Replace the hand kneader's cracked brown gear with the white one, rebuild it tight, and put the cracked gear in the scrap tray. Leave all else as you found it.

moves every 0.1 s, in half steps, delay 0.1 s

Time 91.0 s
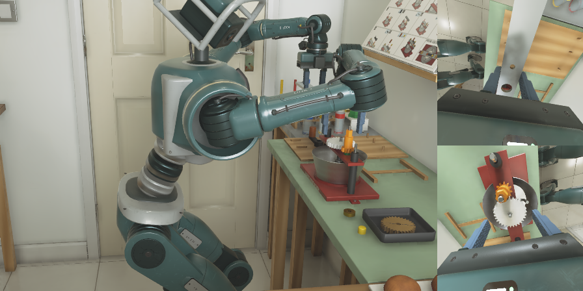C519 R591606587500600500401500487090e581558512 L581594650500600500599500513039e522552695

R499454472500488500500 L502498492
R498478449500476500493 L503498479
R496494424500464500500 L506498458
R495500403500456500494e483512411 L509498440
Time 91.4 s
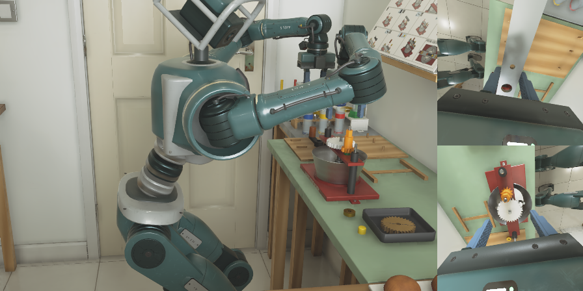C519 R591595581500600500403501477080e579554507 L582594648500600500599500513039e523551694

R495502392500450500500 L512498419
R494504390498448501490 L513498406
R492514391498442501500 L515498400
R492528396499432498484 L515498398e551474434
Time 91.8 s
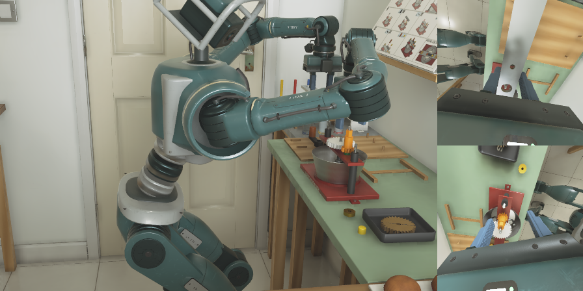C519 R590595559500600501417500444066e574558487 L584594631500600500599500513039e533548686

R489548405499422498500 L515498398e548474427
R486566419498414501490 L515496398
R490586444498412501500e465546449 L513498399
R494598468499418498500 L515498400
